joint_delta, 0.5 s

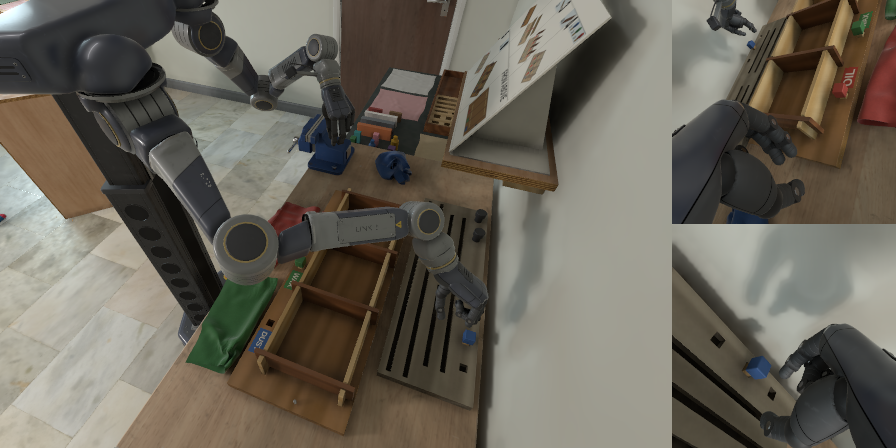R joints 43 68 -83 56 28 -62 38, 655 -428 98, -8 -33 -94, 94 -34 4, 23, tips 16 20 124, 15 74 126, 6 43 74, -10 40 66, -21 39 60. L joints 46 40 -56 109 66 -93 -31, 425 103 183, 2 -5 -100, -35 94 -5, 22, tips 16 -28 125, 24 -65 125, 7 -65 125, -10 -40 66, -21 -39 59. Torso joints 693. Base. Camera 390 -732 720, 4 68 -74, 100 -4 1

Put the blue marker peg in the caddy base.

R397510530302509581483499t500500500i501500500m500500500r500500500l501500499 L501499500502500499501501t500500500i500500500m500500500r500500500l500500500 B500500500
